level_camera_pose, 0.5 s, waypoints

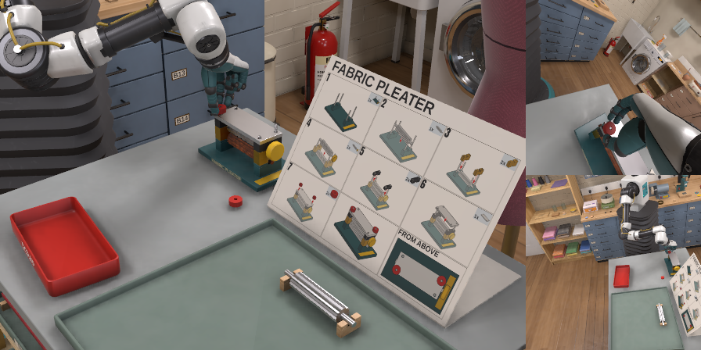R -89 668 1365, -1 100 -1, 33 1 94, 27, tips 15 26 124, 24 67 124, 6 68 125, -10 42 56, -22 41 51. Base. Camera 786, 0 52 85, 100 0 0
R478667591499600499533501594027t500500500i500500500m500500500r500500500l500500500 B500500500

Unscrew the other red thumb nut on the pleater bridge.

R477666591500600500597500526031t500498500i500503500m500501500r500499508l500498508
